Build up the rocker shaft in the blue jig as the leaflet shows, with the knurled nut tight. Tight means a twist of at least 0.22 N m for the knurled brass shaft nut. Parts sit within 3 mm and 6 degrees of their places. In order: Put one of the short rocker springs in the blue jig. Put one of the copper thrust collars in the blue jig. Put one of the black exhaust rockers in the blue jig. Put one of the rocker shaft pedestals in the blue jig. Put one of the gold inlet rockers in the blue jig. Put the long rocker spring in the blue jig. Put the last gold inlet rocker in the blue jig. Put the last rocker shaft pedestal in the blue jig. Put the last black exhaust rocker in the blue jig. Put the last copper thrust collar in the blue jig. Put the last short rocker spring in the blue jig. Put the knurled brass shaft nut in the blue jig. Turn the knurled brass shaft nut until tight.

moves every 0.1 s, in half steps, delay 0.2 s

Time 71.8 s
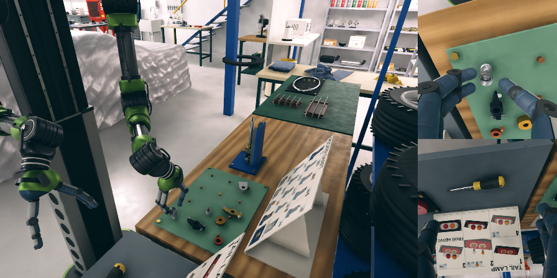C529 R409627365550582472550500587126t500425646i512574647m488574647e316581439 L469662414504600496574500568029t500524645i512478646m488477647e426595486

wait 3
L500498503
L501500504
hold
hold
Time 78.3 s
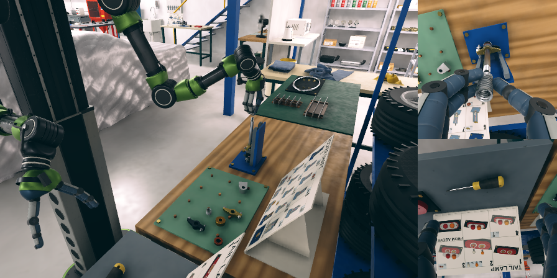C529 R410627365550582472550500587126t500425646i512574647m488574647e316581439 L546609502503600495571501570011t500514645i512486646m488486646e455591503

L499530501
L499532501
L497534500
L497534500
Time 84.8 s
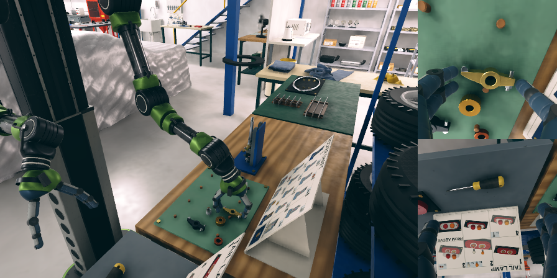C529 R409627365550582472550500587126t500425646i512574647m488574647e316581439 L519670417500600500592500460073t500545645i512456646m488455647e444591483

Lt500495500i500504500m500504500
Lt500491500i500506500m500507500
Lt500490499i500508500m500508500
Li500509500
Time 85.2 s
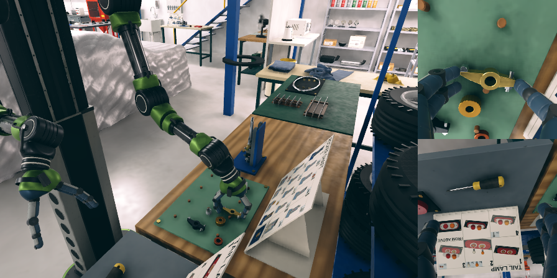C529 R409627365550582472550500587126t500425646i512574647m488574647e316581440 L519670417500600500592500460069t500544645i512457646m488458646e444591483

Lt500491499i500511499m500505499
L500496503t500491499i500513499
L500474503500494500500
L498452504500484500500
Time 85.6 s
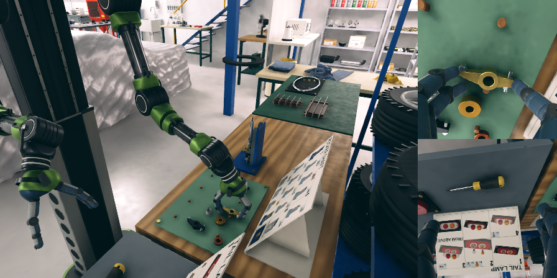C529 R409627365550582472550500587126t500425646i512574647m488574647e316581440 L519670417500600500592500460063t500541645i512456647m488466646e444591483

L497438508499464499500
L493440517500446500500
L493452525500430500500
L494466532500424500500
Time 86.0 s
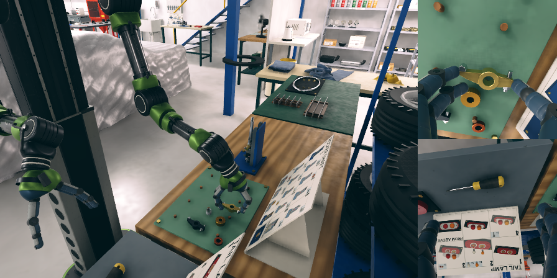C529 R409627365550582472550500587126t500425646i512574647m488574647e316581440 L519664418500600500596500470062t500541645i512456647m488467646e443592483

L492478536500420500500
L490488540501420499500
L490498540501420499500
L490506540501422499500
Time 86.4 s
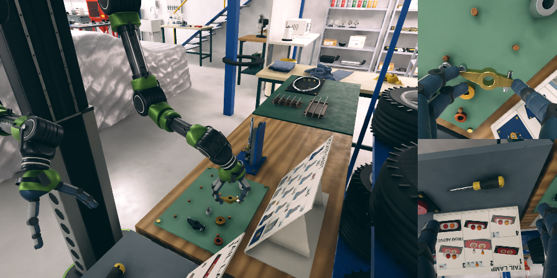C529 R409627365550582472550500587126t500425646i512574647m488574647e316581440 L518659422500600499599500511062t500541645i512456647m488467646e442592483

L492516536500422500500
L492524531500422500500
L494534524501424501500
L496542517501428501500
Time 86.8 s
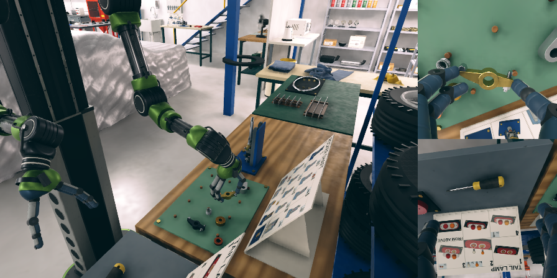C529 R409627365550582472550500587126t500425646i512574647m488574647e316581440 L516660428500600499586500552062t500541645i512456647m488467646e442592482

L498546510501446501500
L497544505500464500500t500494499i500510499
L497532503t500498500i500503500
L497516503500492500500t500501500i500499500m500499500
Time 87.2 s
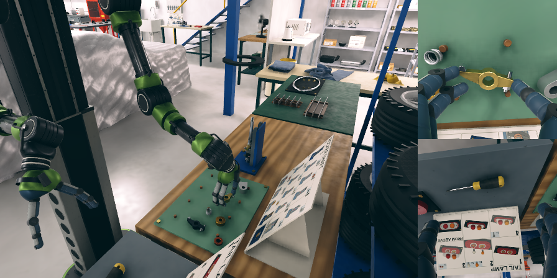C529 R410627365550582472550500587126t500425646i512574647m488574647e316581439 L516667431500600500562500579062t500541645i512456647m488467646e447589478

Lt500502500i500498500m500498500
Lt500503500i500497500m500496500
L499500501t500504500i500496500m500495500
Lt500507500i500493500m500487500
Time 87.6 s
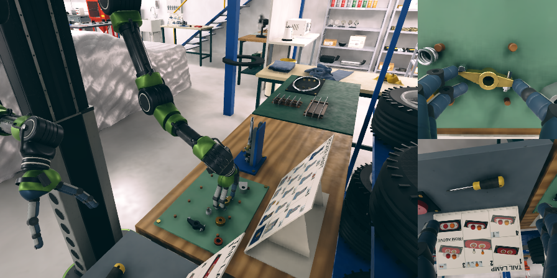C529 R409627365550582472550500587126t500425646i512574647m488574647e316581440 L516670431500600500557500582065t500542645i512454647m488466646e449587476

Lt500505500i500497500m500488501
Li500501500
hold
hold
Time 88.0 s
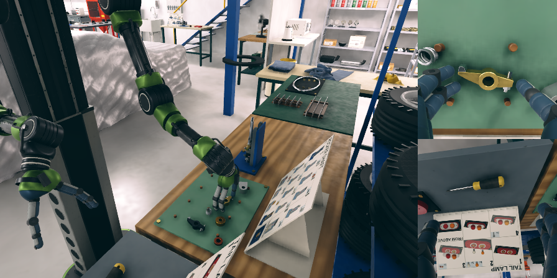C529 R409627365550582472550500587126t500425646i512574647m488574647e316581440 L516670431500600500557500582079t500548645i512449647m488455646e449587476

hold
hold
hold
L500500503
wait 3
L499478501497494497500
L499460501495486494500
L497456503491464490500
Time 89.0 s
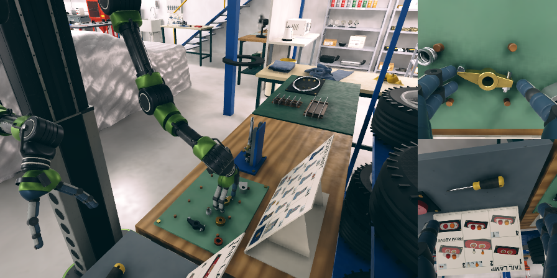C529 R409627365550582472550500587126t500425646i512574647m488574647e316581440 L516670431500600500557500582079t500549645i512451647m488453647e449587476

L496466504484442485500
L497478505478426482500
L497486505473418481500i500501500
L497486505468414482500
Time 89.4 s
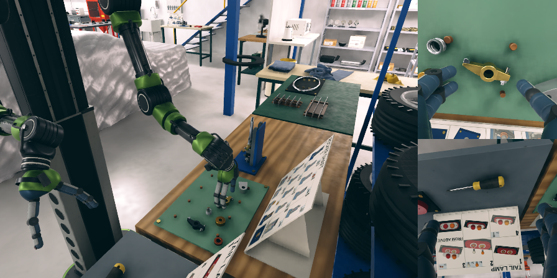C529 R409627365550582472550500587126t500425646i512574647m488574647e316581440 L516665431505600496544502590079t500549645i512451647m488453647e447589478

L496488504467412484500
L496488504467410489500
L497488503466410495500
L498488504469410501500
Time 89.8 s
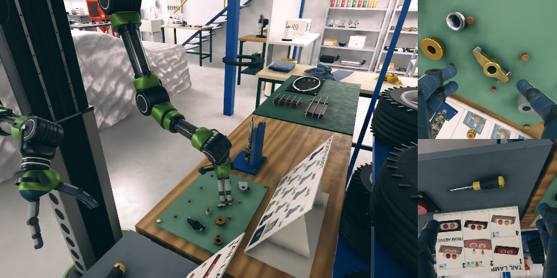C529 R409627365550582472550500587126t500425646i512574647m488574647e316581440 L516663431520597486501515599079t500549645i512452647m488453647e444591482

L497490503470410505500
L500488503472410511500
L499490501474410515500
L500488503473410518500
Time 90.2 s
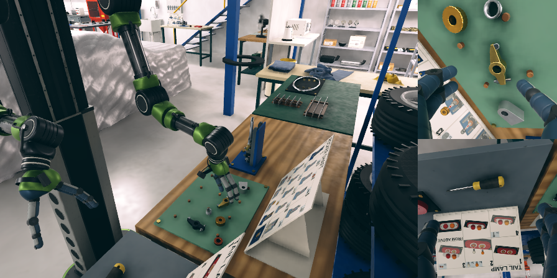C529 R409627365550582472550500587126t500425646i512574647m488574647e316581439 L516661431530593481455531584079t500549645i512452647m488453647e444592485

L499488501475410520500
L497488503476410521500
L497488503477410523500
L498492504481410524500
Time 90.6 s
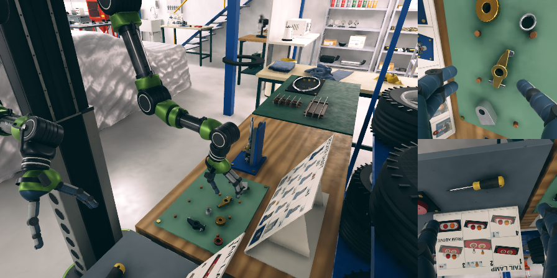C529 R410627365550582472550500587126t500425646i512574647m488574647e316581439 L516659431531593483419536547079t500549645i512452647m488453647e446592486

L498498504485410529500
L498504504491410532500
L500508503496412535500
L500508503503414537500
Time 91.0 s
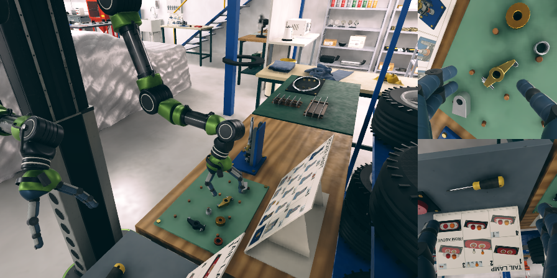C529 R409627365550582472550500587126t500425646i512574647m488574647e316581440 L516658431527596488404527499079t500549645i512452647m488453647e447591488

L500508500508420539500
L500508500513428536500
L500508500515438532500
L500514500514454525500
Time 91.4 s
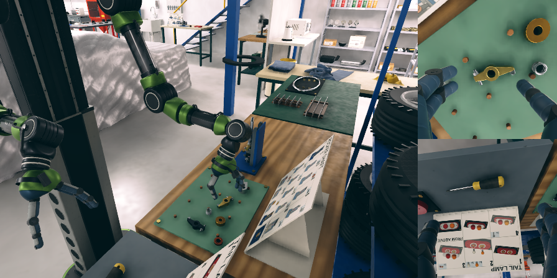C529 R409627365550582472550500587126t500425646i512574647m488574647e316581439 L516660432511599497412509454079t500549645i512452647m488453647e452589487

L500516500512470519500
L500514500
hold
L499502501501498501500
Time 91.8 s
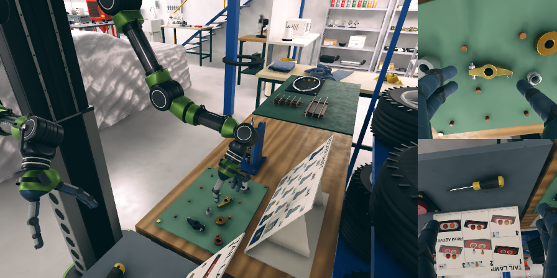C529 R409627365550582472550500587126t500425646i512574647m488574647e316581440 L515662432495600506428501431079t500549645i512452647m488453647e459586484

hold
hold
hold
L497510500
L496522498
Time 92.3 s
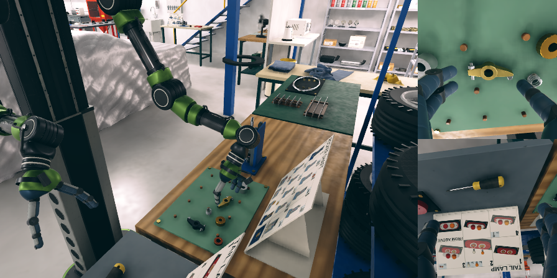C529 R409627365550582472550500587126t500425646i512574647m488574647e316580440 L515663432492599508430500429079t500549645i512452647m488453647e460585483

L495530497
L495530497
L493526498
L496520498t500495500i500504500m500504500
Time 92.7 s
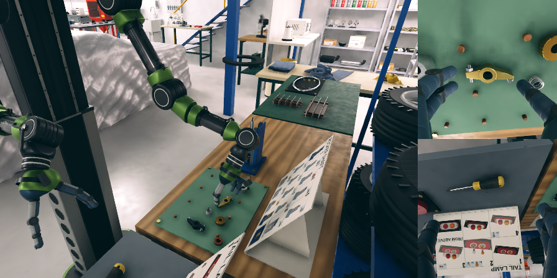C529 R409627365550582472550500587126t500425646i512574647m488574647e316581440 L515666431492599508430500429079t500549645i512452647m488453647e461584482

L497514500t500494500i500505500m500505500
Li500505500
Lt500499500i500505500m500505500
Li500505500m500505500
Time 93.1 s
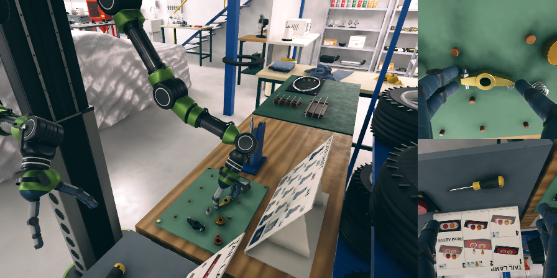C529 R409627365550582472550500587126t500425646i512574647m488574647e316581440 L515670431492599508430500429074t500546645i512454647m488455647e462583481

Lt500499500i500501500m500501500
Lt500494500i500502500m500502500
Lt500490500i500504500m500503500
L499496501t500488499i500506499m500506499
L498470504496504496500t500490499
L499442508492510488500t500490499i500508499m500508499
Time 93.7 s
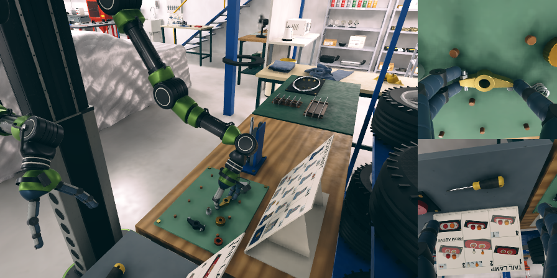C529 R409627365550582472550500587126t500425646i512574647m488574647e316581440 L515670431492599508430500429068t500543645i512457647m488458647e462583481

L503422521483524475500
L506418534477540459500
L508426546474550443500i500508500
L510434550474554435500
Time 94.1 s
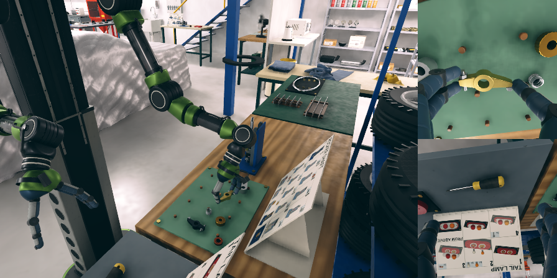C529 R410627365550582472550500587126t500425646i512574647m488574647e316581440 L515662432501600502425502434067t500542645i512457646m488458646e457587485

L512440553484558431500
L515442556497560433500
L519442561512564438500
L520442562525566443500
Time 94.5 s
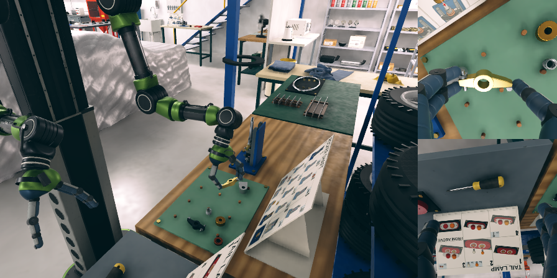C529 R409627365550582472550500587126t500425646i512574647m488574647e316581440 L518652440533593485413524457067t500542645i512457647m488458646e441595495

L522442561539568450500
L522442561545568455500
L523444560553568461500
L523444560557566465500
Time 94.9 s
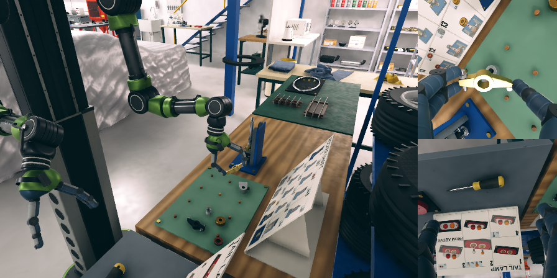C529 R409627365550582472550500587126t500425646i512574647m488574647e316581439 L522643449553582480416553494067t500542645i512457647m488458646e432597501

L523446560560566468500
L523446560563566471500
L523446560563566474500
L523444560564566476500
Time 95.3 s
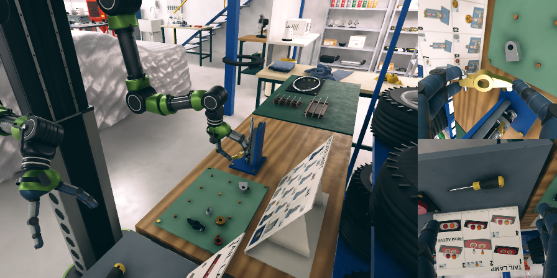C529 R409627365550582472550500587126t500425646i512574647m488574647e316581439 L526634458562576482434563541067t500542645i512457647m488458646e429597502

L523444560565566480500
L525444558566566484500
L526446560566568493500
L527446561565568501500
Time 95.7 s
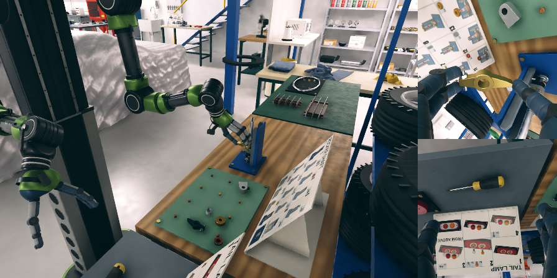C529 R409627365550582472550500587126t500425646i512574647m488574647e316581439 L530625468565574484464549579067t500542645i512457647m488458646e427598503

L529446563562568512500
L529448566560568522500
L530454564552566534500
L530458564545564545500
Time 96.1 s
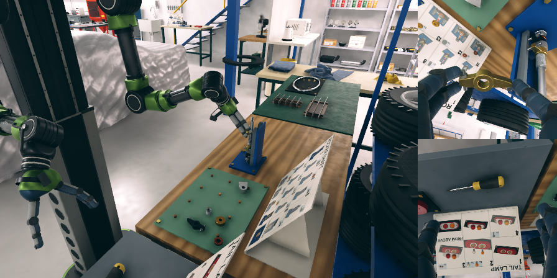C529 R409627365550582472550500587126t500425646i512574647m488574647e316581439 L535617477558580487498518598067t500542645i512457647m488458646e428597503

L533464567538562555500
L535468570532562557500
L536476575524560548500
L536482577515556538500
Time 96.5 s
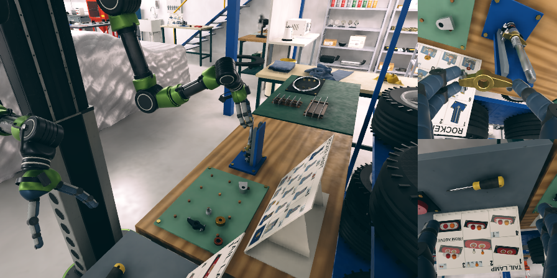C529 R409627365550582472550500587126t500425646i512574647m488574647e316581440 L539611487533594491531498595067t500542645i512457647m488458646e439596500

L530490573508542525500
L523496562503526513500
L513500542
L507498523
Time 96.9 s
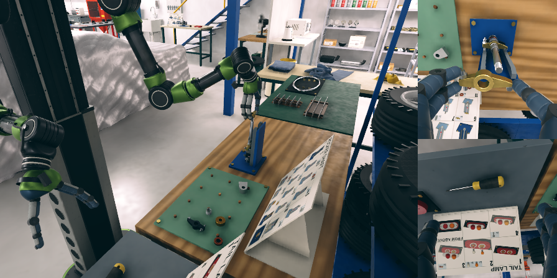C529 R410627365550582472550500587126t500425646i512574647m488574647e316581440 L545609499510599494557500582067t500542645i512457647m488458646e452592501

hold
hold
L497498500
hold
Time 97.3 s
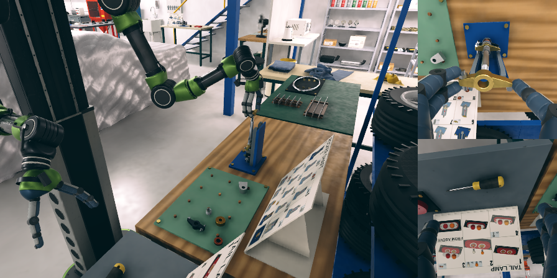C529 R410627365550582472550500587126t500425646i512574647m488574647e316581440 L546610503508599493560500580067t500542645i512457647m488458646e454591503

hold
hold
hold
L496498498
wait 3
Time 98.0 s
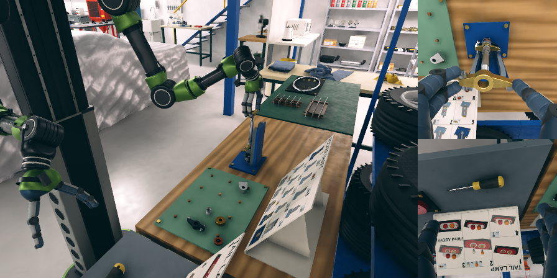C529 R410627365550582472550500587126t500425646i512574647m488574647e316581439 L546610503509599494559500580067t500542645i512457647m488458646e454591503

L496496501
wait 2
L499508501501500501500
L499520501501498501500
L499530501
L499532501
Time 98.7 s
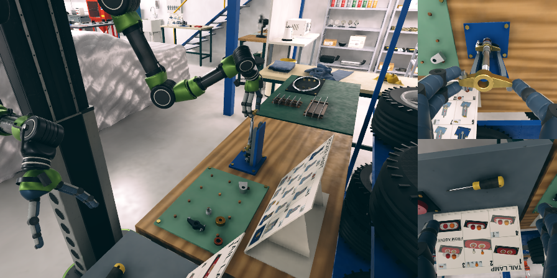C529 R410627365550582472550500587126t500425646i512574647m488574647e316581439 L546610503508599494559500580067t500542645i512457647m488458646e453591503

L499532501
L499534501
L497536500
L497538500
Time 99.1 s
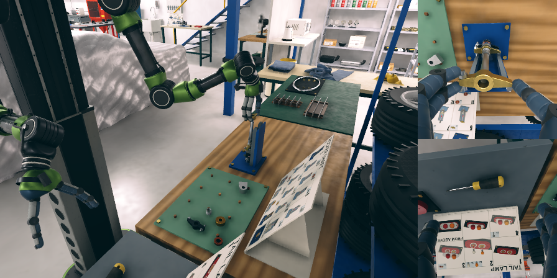C529 R410627365550582472550500587126t500425646i512574647m488574647e316581439 L546615503508600494559500581067t500542645i512457647m488458646e452592503

L496546501
L497556500
L497566500
L497572500
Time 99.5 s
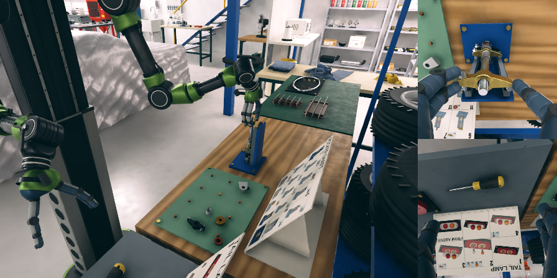C529 R410627365550582472550500587126t500425646i512574647m488574647e316581439 L546621503508600494559500581067t500542645i512457647m488458646e450593503

L497566500
L496552501t500493500i500506500m500506500
L497532500t500498500i500502500m500502500
Lt500501500i500499500m500499500
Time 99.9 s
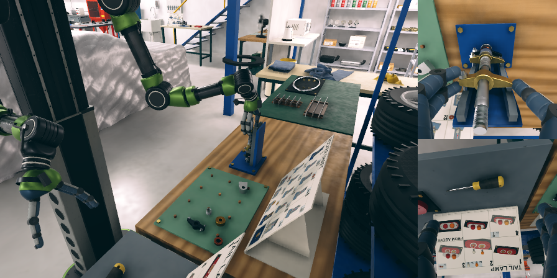C529 R410627365550582472550500587126t500425646i512574647m488574647e316581439 L546632503508600494559500581067t500542645i512457647m488458646e448593504

Lt500502500i500498500m500498500
Lt500503500i500496500m500496500
Lt500503500
Lm500498500
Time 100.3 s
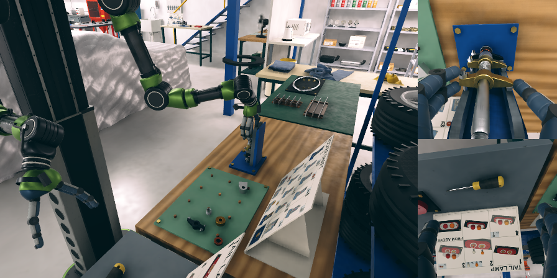C529 R410627365550582472550500587126t500425646i512574647m488574647e316581439 L546637503508600494559500581070t500544645i512456647m488456646e447594504

Lt500502500i500500499
Li500501500
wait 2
L484478512
L466460525t500496500i500504500m500504500
L432454547500496500500t500495500i500505500m500505500
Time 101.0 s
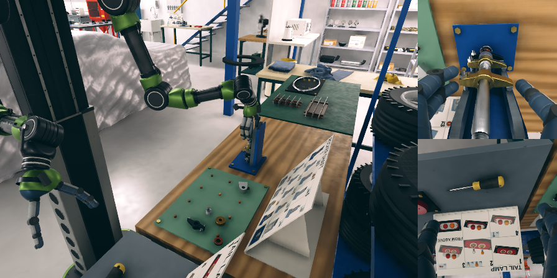C529 R410627365550582472550500587126t500425646i512574647m488574647e316581439 L546636503508600494559500581076t500547645i512454647m488454647e447594504

L404464558500490503500t500495500i500505500m500505500
L398490526501482504500t500495500i500505500m500505500
L411516477501476504500t500499500i500501500m500501500
L444540421502472506500t500496500i500503500m500503500
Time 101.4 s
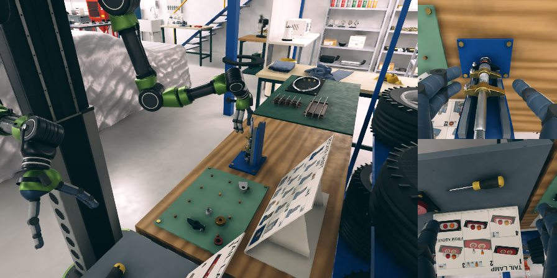C529 R410627365550582472550500587126t500425646i512574647m488574647e316581440 L536630509508600494556500583067t500542645i512459647m488458647e440596505

L478554381502468506500t500498500m500503500
L502560360504466507500t500497500
L513562352504464507500t500499500
L518562351504464507500i500501500
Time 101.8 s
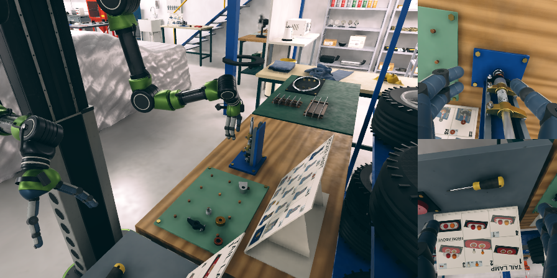C529 R409627365550582471550500587126t500425646i512574647m488574647e316581439 L527636498506600496543501590061t500539645i512461647m488461647e433597504

L518562351502464506500
L516562355501466504500
L513562361501470504500
L512560377498474504500
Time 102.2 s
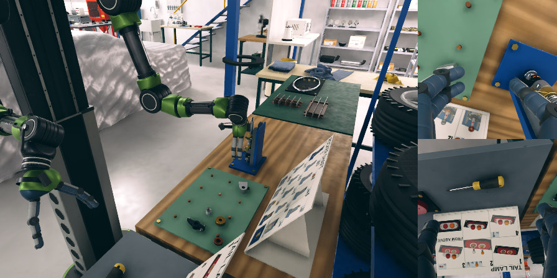C529 R410627365550582472550500587126t500425646i512574647m488574647e316581439 L531647474503600500524500597059t500539645i512462647m488462647e445594496

L508556397498480504500
L506552428500486503500
L501544453499492501500
L500530476
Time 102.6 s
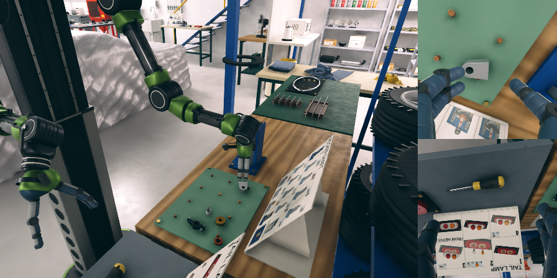C529 R409627365550582472550500587126t500425646i512574647m488574647e316581439 L533657455501600500511500599059t500539645i512462647m488462647e457587484

hold
hold
hold
hold
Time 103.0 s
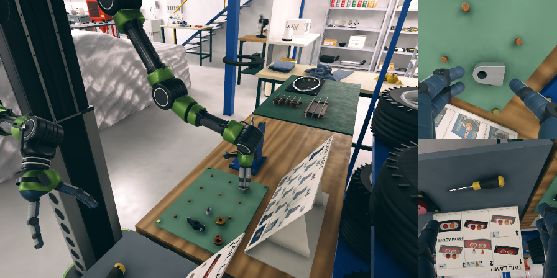C529 R409627365550582472550500587126t500425646i512574647m488574647e316580440 L533661451500600500508500600059t500539645i512462647m488462647e462583479

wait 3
L501500501
hold
hold
L500498503
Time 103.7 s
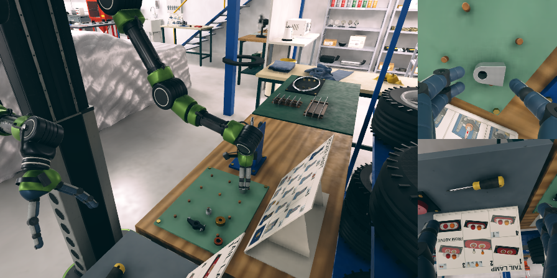C529 R409627365550582472550500587126t500425646i512574647m488574647e316581440 L533662451500600500508500600059t500539645i512462647m488462647e462583479

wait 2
L499498501
L499500501
L499510501
L500520503
L500528503
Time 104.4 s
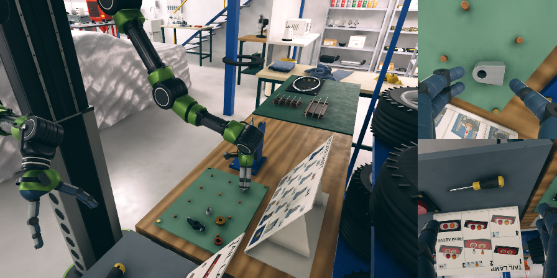C529 R409627365550582472550500587126t500425646i512574647m488574647e316581440 L533662451500600500508500600059t500539645i512462647m488462647e462582479

L501530504
L500526503
L498520504t500496500i500504500m500504500
L497512503t500495500i500505500m500505500
